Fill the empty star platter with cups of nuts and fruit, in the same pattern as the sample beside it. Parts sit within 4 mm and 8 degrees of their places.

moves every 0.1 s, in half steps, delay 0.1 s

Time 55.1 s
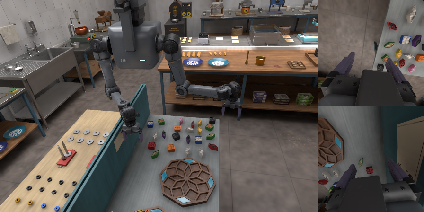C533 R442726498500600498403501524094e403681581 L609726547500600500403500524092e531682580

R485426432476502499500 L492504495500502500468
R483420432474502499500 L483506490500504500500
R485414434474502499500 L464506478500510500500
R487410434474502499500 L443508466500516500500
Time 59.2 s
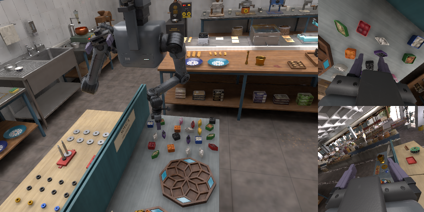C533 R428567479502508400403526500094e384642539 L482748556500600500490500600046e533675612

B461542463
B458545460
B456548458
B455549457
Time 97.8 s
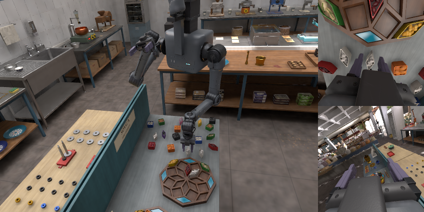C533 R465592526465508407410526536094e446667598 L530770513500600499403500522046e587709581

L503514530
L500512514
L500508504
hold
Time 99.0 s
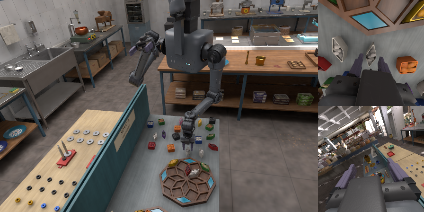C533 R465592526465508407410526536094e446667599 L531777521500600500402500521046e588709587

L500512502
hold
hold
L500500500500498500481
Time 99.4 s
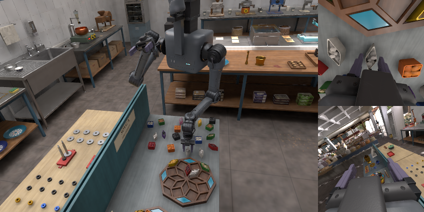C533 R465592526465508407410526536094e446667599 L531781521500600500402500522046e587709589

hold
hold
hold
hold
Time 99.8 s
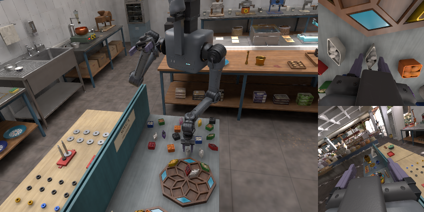C533 R465592526465508407410526536094e446667599 L531781521500600500402500521044e587709589

hold
hold
L500494500500500500495
L500484498
L497466490500496500500
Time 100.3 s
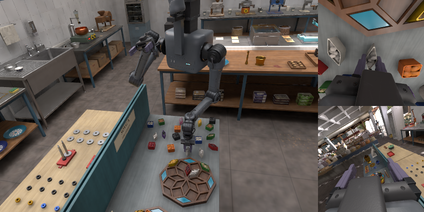C533 R465592526465508407410526536094e446667599 L531780521500600500402500521031e587709589

L492452479500490500500
L484446458500482500500
L476450441502472500500
L472462427502466500500
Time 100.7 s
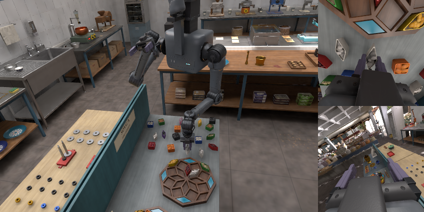C533 R465592527465508407410526536094e446667599 L529771516500600499401500513031e588709583

L470476422500464500500
L468490422500464500500
L468498422500462500500
L468498420498462500500
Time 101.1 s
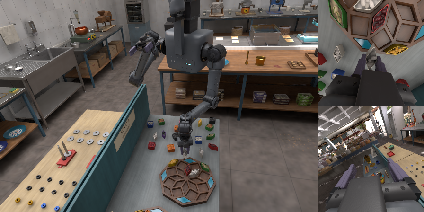C533 R465592526465508407410526536094e446667599 L523765500500600500401500486031e577708568

L470498420498464500500
L472500429500466500500
L475500437500470500500
L483502454498478500500
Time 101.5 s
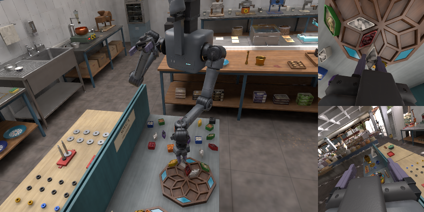C533 R465592526465508407410526536094e446667599 L516765482500600500409500459031e563702555

L491504475498488500500
L497506492
L500502498500498500500
L500500498
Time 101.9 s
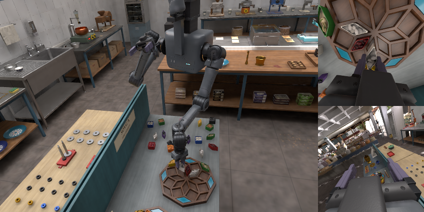C533 R465592526465508407410526536094e446667599 L513766476500600500414500449031e557698550

hold
hold
hold
L500514500
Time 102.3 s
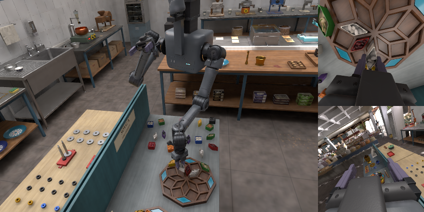C533 R465592526465508407410526536094e446667599 L513766475500600500414500448031e556697550

L500528500
L500536500
L502538500
L500534500
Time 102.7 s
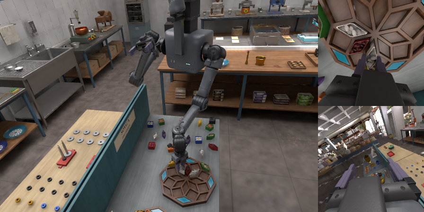C533 R465592526465508407410526536094e446667599 L513772475500600500414500448031e555697550

L500526500
L500516498
L500508500500500500510
L500504500500500500505
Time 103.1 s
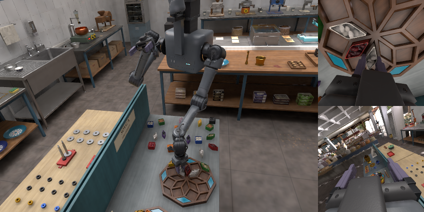C533 R465592526465508407410526536094e446667599 L513777475500600500414500448031e553696549

hold
hold
hold
hold
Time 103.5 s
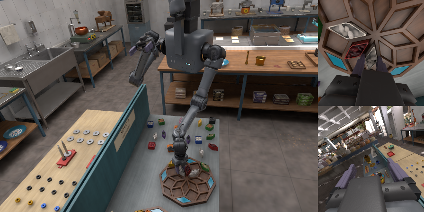C533 R465592526465508407410526536094e446667599 L513778475500600500414500448036e553695549

L500498500
L500492500
L500484500
L500474502
L502466502500500500510
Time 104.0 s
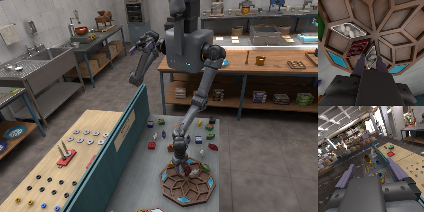C533 R465592526465508407410526536094e446667599 L513775475500600500414500448036e553696549

L503472510500502500500
L507482525500506500500
L515492550500514500500
L521500571500520500500
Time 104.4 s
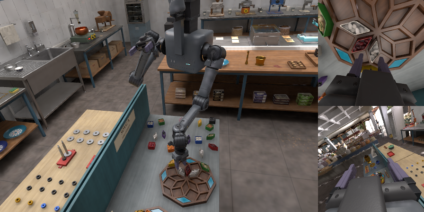C533 R465592526465508407410526536094e446667598 L514769479500600499413499451046e557699553

L525502585502524500500
L526502591502526500500
L528502592500528500500
L528502594500528500500
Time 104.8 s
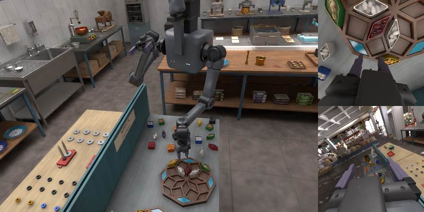C533 R465592526465508407410526536094e446667598 L520770498500600500405499469046e570706566

L528500592500526498500
L526500591500526498500
L526502591502528500500
L528502594502528500500
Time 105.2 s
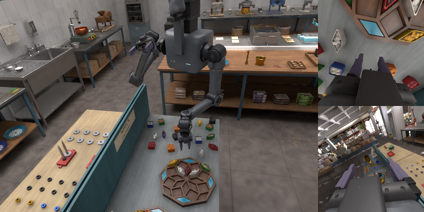C533 R465592526465508407410526536094e446667598 L526769519500600499401500490046e586709579

L528500592500526500500
L527500589500526500500
L525504585502524500500
L522506575500522500500
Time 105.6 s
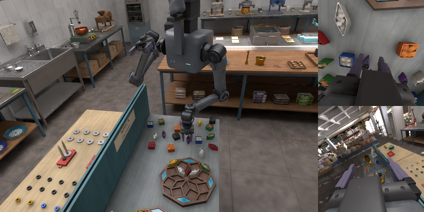C533 R465592526465508407410526536094e446667598 L532769537500600499400500508046e601707589

L515510552500516500500
L509514529500508500500
L503512512
L500508504
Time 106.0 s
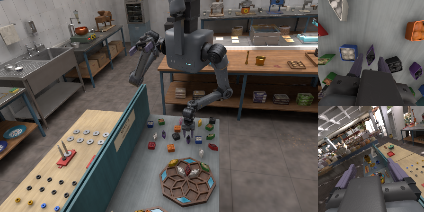C533 R465592526465508407410526536094e446667599 L535772550500600499402500520046e609705595

hold
hold
hold
hold
L500512500
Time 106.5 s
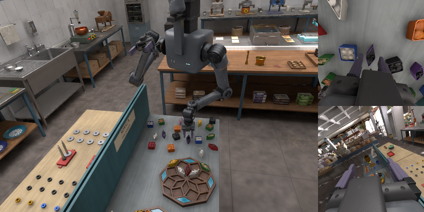C533 R465592526465508407410526536094e446667599 L535773550500600500402500520046e609705595

L500526498502502500500
L500532500
L500530500
L500522500
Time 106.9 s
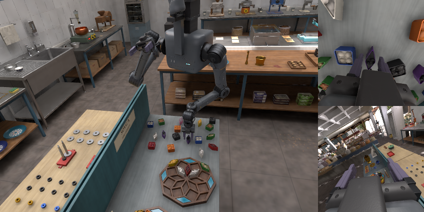C533 R465592526465508407410526536094e446667599 L535778550500600501402500521046e605705600

L500512500
hold
hold
L502500500500500500481
hold
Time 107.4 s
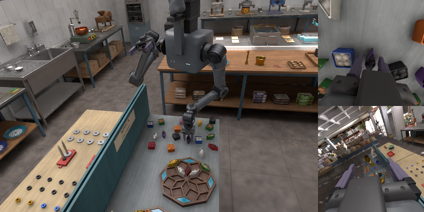C533 R465592526465508407410526536094e446667599 L535780549500600500402500521046e603705601

hold
L498500500
hold
hold
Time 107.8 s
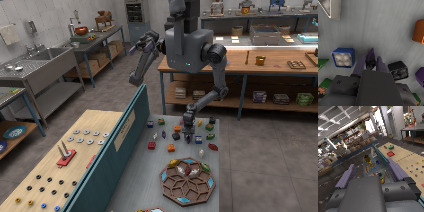C533 R465592526465508407410526536094e446667599 L535781550500600500402500521031e603705601

hold
L500492500500500500495
L500482498
L501468490500496500500
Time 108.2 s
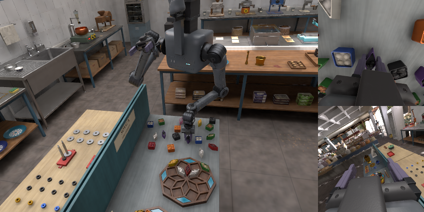C533 R465592526465508407410526536094e446667599 L535779550500600500402500521031e604705601

L502454480500490500500
L502448460500482500500
L502450444500474500500
L499462434500468500500e483510448
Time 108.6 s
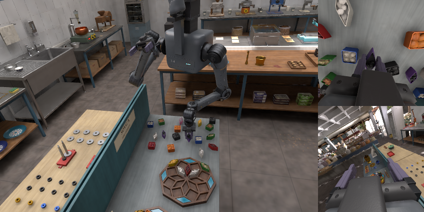C533 R465592526465508407410526536094e446667599 L536769543499600500401499511031e607706595

L502476426500464498500
L502490424500464498500
L504498426500466500500
L502500428500466500500
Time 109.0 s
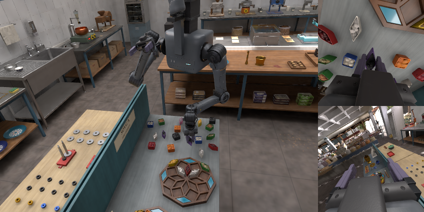C533 R465592526465508407410526536094e446667598 L536765527500600500401500484031e601708585

L502500426498464500500
L504500424498464500500
L504500426500466500500
L502500428500466500500
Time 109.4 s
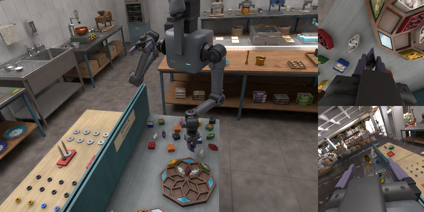C533 R465592526465508407410526536094e446667598 L537765510500600500410500457031e591709578

L502498426500464500500
L504498426500464500500
L502500426498466500500
L502500426498466500500
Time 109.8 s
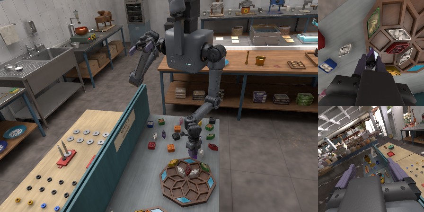C533 R465592526465508407410526536094e446667598 L537765494500600501424500434031e581708568

L502500428500464500500
L504498426500464498500
L504498424498466498500
L504500424498466500500
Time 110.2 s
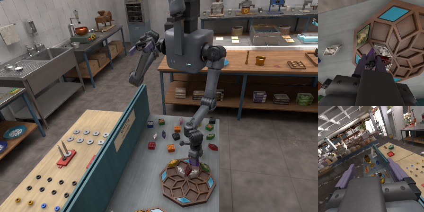C533 R465592526465508407410526536094e446667598 L537765480500600501442501418031e571704556

L502500428500466500500
L501500432500468500500
L503500438498470500500
L503502458498480500500
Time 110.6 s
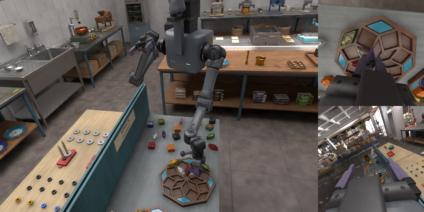C533 R465592526465508407410526536094e446667598 L538765461500600501468501405031e561696543

L500504478500490500500
L501504492500494500500
hold
L500500500
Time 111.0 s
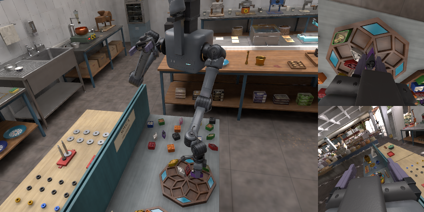C533 R465592526465508407410526536094e446667598 L538766457500600500476500403031e558691537

hold
hold
L500514500500502500500
L500528502
L500536502500502500500
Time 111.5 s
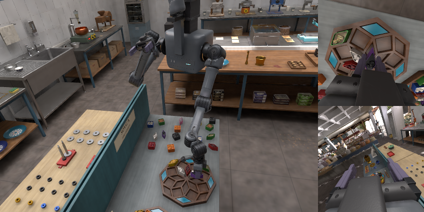C533 R465592526465508407410526536094e446667598 L538768457500600501475501403031e557691537

L500538500
L500534500
L500526500
L500516500
